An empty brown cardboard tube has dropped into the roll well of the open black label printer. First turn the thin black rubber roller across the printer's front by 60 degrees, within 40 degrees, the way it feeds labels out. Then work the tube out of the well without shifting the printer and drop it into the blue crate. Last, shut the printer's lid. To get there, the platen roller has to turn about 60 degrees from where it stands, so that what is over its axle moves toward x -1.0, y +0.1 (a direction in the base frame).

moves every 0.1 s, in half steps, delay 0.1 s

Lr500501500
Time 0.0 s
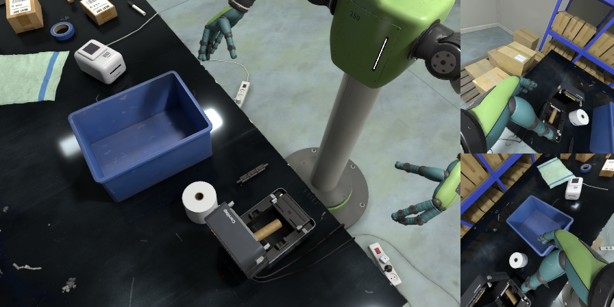C558 R487684446494565424421543543096t515488623i521606624m504606625r487607622l472604602e486679543 L590685340426561528519479596096t515512623i521394624m504394625r487393622l472396602e697701369

L493516509494504498500t500494501i500506501m500506500r500506500l500504502
L481542521485508493500t500489501i500511501m500512500r500512500l500509504
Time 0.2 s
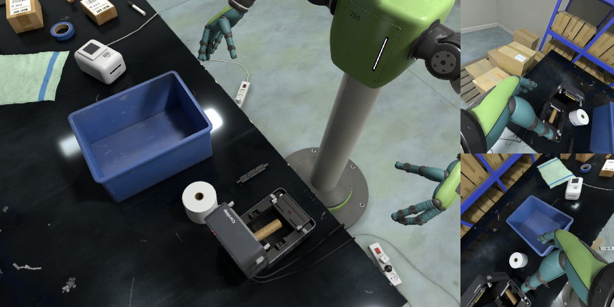C558 R487684446494565424421543543096t515488623i521606624m504606625r487607622l472604602e486679543 L590685340426562528519479596096t515512623i521394624m504394625r487394622l472396602e697701369

L474564534479512489500t500489501i500512501m500512500r500512500
L469576540475516488500t500487500i500512500m500512500r500512500
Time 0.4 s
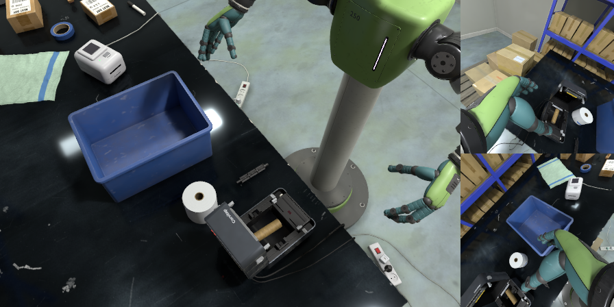C558 R487684446494565424421543543096t515488623i521606624m504606625r487607622l472604602e486679543 L587693344431567526523487596083t515502624i521405626m504404625r487404622l472403606e697704370

L467580542473516488500t500488500i500511500m500512500r500512500l501505503
L467580542473516486500t500488500i500511500m500512500r500511500l501510503
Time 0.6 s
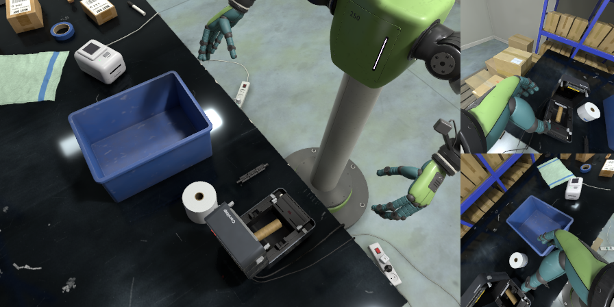C558 R487684446494565424421543543096t515488623i521606624m504606625r487607622l472604602e486679543 L583702348436573523529496596069t515495624i521412626m504411625r488410622l472405606e697707371

L467582542473516486500t500494500i500503500m500502500r500506500
L467580542473516488500t501482498i500509499m500504499r500504500l500508501
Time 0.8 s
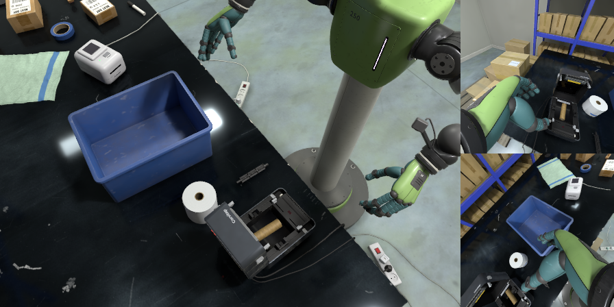C558 R487684446494565424421543543096t515488623i521606624m504606625r487607622l472604602e486679543 L580712353441579519535504594058t515489624i521417626m504416625r488416622l473413609e697707371

L465580542473516488500t499500500i500501500m500501500
L465580542473516488500t500490499i500507499m500506499
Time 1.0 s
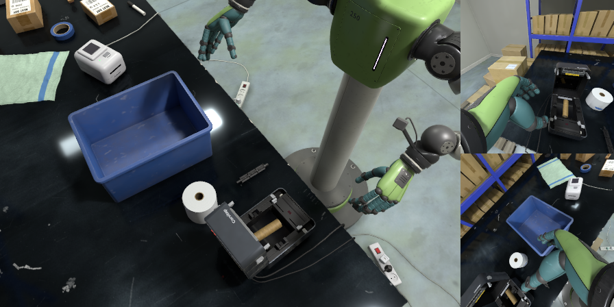C558 R487684446494565424421543543096t515488623i521606624m504606625r487607622l472604602e486679543 L576721357446583514541512590047t516481624i521421625m504417625r488418622l473416609e694712371

L467580542473514488500t499507500i500498500m500502500
L467582544473516486500t500504500
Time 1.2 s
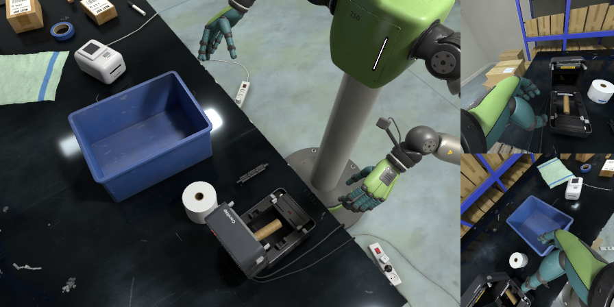C558 R487684446494565424421543543096t515488623i521606624m504606625r487607622l472604602e486679543 L572730362451587508547519586046t515482624i521422625m504420625r488418622l473416609e690718371

L467582542473516486500m500499501
L467582542473516488500
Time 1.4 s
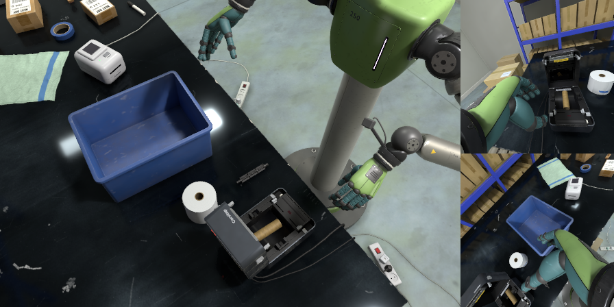C558 R487684446494565424421543543096t515488623i521606624m504606625r487607622l472604602e486679543 L569739366456590502553525581053t515487624i521419625m504419625r488418622l473416609e686726373

L467582544471516488500
L467582542471516488500
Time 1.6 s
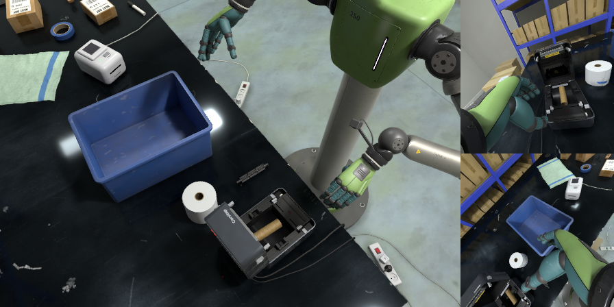C558 R487684446494565424421543543096t515488623i521606624m504606625r487607622l472604602e486679543 L565748371460591494559531575054t515487624i521419625m504419626r488418622l473416609e682733376

L467580540473514488500e466550526
L469576540475514488500
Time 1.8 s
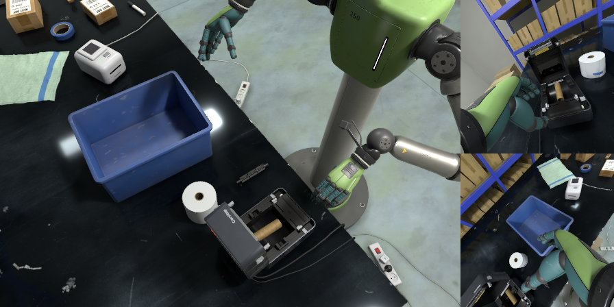C558 R487684446494565424421543543096t515488623i521606624m504606625r487607622l472604602e486679543 L562757375464592487565535568054t515487624i521419625m504419626r488418622l473416609e678739380

L472568536477514488500
L478558530481510491500
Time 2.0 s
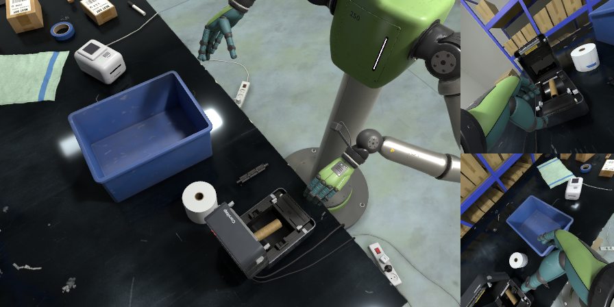C558 R487684446494565424421543543096t515488623i521606624m504606625r487607622l472604602e486679543 L559765379468592480570538561054t515487624i521419625m504419626r488418622l473416609e675744383

L485538519488506495500
L495516508
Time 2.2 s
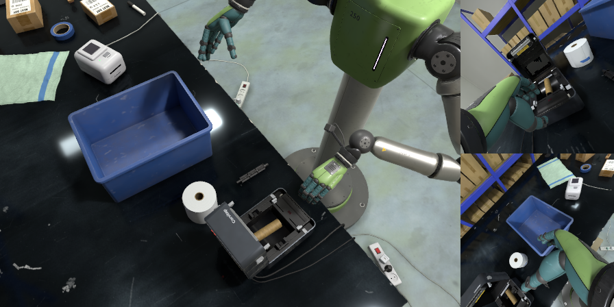C558 R487684446494565424421543543096t515488623i521606624m504606625r487607622l472604602e486679543 L557770381469592476572539557054t515487624i521419625m504419626r488418622l473416609e673746385

hold
hold
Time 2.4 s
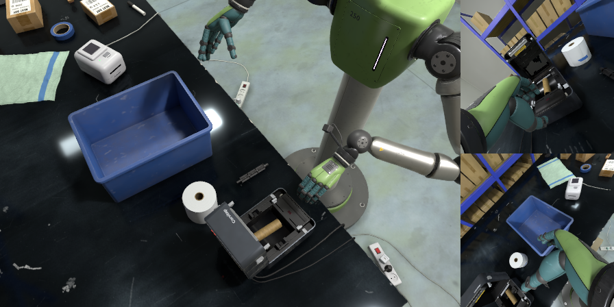C558 R487684446494565424421543543096t515488623i521606624m504606625r487607622l472604602e486679543 L557770381469592476573539557054t515487624i521419625m504419626r488418622l473416609e673747385

R502502498500498502500 L500502498
R507514485503490508500t500506501i500494501m500494500r500494500l500496502 L494518494498502502500
R512528473505480514500t500511501i500489501m500488500r500488500l500491504 L487536489496502506500
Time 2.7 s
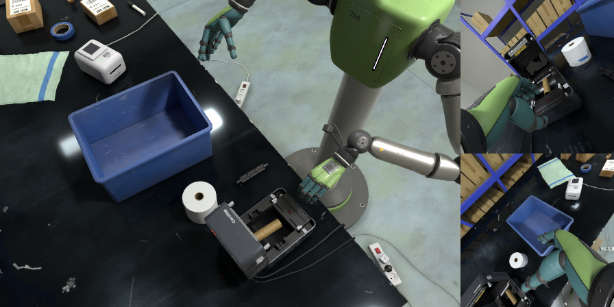C558 R487684446494565424421543543096t515488623i521606624m504606625r487607622l472604602e486679543 L557770381469592476573539557054t515487624i521419625m504419626r488418622l473416609e673747385

R516538463505474518500t500511501i500488501m500488500r500488500 L483546485495500508500
R517540461505470520500t500512500i500488500m500488500r500488500 L483548485495500508500
